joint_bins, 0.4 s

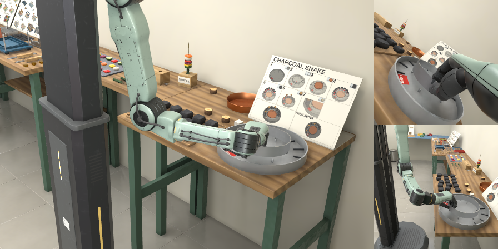R joints 63 5 87 69 -94 -90, 453 -239 70, 45 27 -85, 73 43 53, 0, tips 21 41 148, 29 61 149, 6 60 148, -16 63 145. Torso joints 765. Base. Camera -647 -1196 836, 57 70 -43, 78 -63 3

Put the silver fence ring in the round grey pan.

131 129 111 137 130 112 0 128 128 128 128 128 128 128 128 128 128 128 128 128 128 128 128
